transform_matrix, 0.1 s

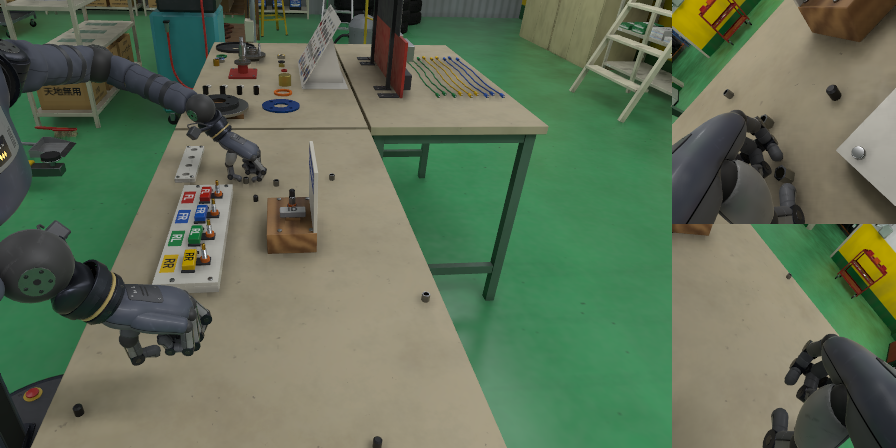R 399 -419 124, 6 1 -100, 96 26 6, 15, tips 17 26 106, 17 68 108, 7 44 74, -10 40 66, -21 39 59. L 557 293 0, 5 -2 -100, -92 39 -6, 14, tips 17 -27 106, 17 -68 107, 7 -44 74, -10 -40 66, -21 -39 60. Base. Camera 475 -926 621, 22 82 -52, 97 -24 3
right matrix: -0.257 0.965 0.061 0.399 0.966 0.256 0.010 -0.419 -0.006 0.062 -0.998 0.124; gripper: 0.015; thumb: 0.017 0.026 0.106; index: 0.017 0.068 0.108; middle: 0.007 0.044 0.074; ring: -0.010 0.040 0.066; little: -0.021 0.039 0.059
left matrix: -0.392 -0.919 0.054 0.557 -0.920 0.391 -0.025 0.293 0.002 -0.060 -0.998 0.000; gripper: 0.014; thumb: 0.017 -0.027 0.106; index: 0.017 -0.068 0.107; middle: 0.007 -0.044 0.074; ring: -0.010 -0.040 0.066; little: -0.021 -0.039 0.060
base: 0.000 0.000 0.000

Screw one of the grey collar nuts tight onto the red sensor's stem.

right gripper: 0.014; thumb: 0.017 0.025 0.107; index: 0.018 0.067 0.108; middle: 0.007 0.043 0.073
left matrix: -0.392 -0.919 0.054 0.557 -0.920 0.391 -0.025 0.294 0.002 -0.060 -0.998 0.001; gripper: 0.007; thumb: 0.017 -0.031 0.106; index: 0.017 -0.064 0.107; little: -0.022 -0.039 0.059
